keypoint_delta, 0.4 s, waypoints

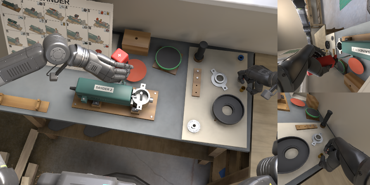R 409 1099 450, -14 99 -9, -53 0 85, 8, tips 18 31 106, 18 63 108, 7 44 74, -10 40 66, -21 39 60. L -63 916 443, 52 68 51, -67 -3 74, 35, tips 19 -24 123, 20 -75 126, 3 -73 126, -13 -71 121, -27 -88 110. Base. Camera 1143, 0 93 36, 100 0 0

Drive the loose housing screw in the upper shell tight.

R500500501502500495497501503t500500500i500499500m500500500r500500500l501500500 L500506501512502485491501506t499462485i500528491m501516494r501506499l500500500 B500500500
